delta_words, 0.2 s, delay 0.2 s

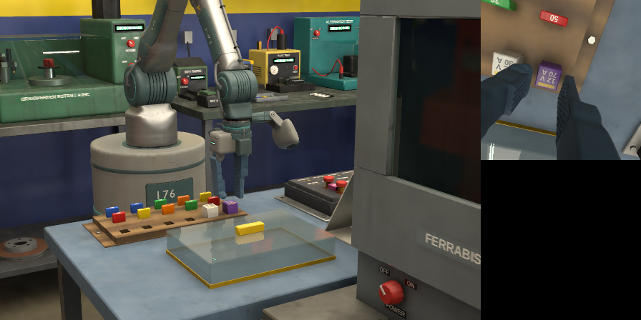R -11 438 1476, 0 100 1, 88 0 48, 33. Base. Camera 499, 0 24 97, 100 0 0

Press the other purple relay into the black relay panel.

R left 2 down 21 away 1 B500500500
